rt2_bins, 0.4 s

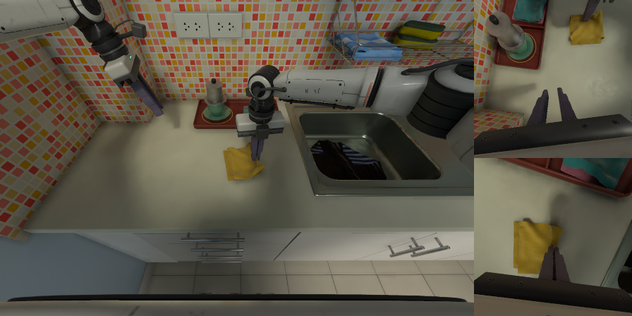R 526 -63 23, 0 0 -100, 14 -99 0, 3. L 619 255 150, 6 -24 -97, -96 -27 0, 24. Base. Head 0 50. Camera 147 0 471, 64 0 -77, 0 -100 0

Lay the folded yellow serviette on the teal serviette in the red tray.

0 127 133 149 128 128 128 247 128 128 128 128 128 128 207 128 128 128 128 128
